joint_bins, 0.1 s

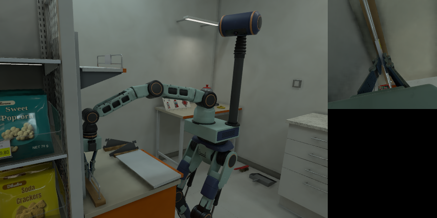R joints 10 75 16 40 -17 64 -89, 731 -53 71, 5 0 -100, -100 -1 -5, 7. Torso joints 369. Base. Camera 972 885 585, -57 -80 -20, -82 57 3

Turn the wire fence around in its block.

128 128 128 128 128 128 128 45 128 128 128 128
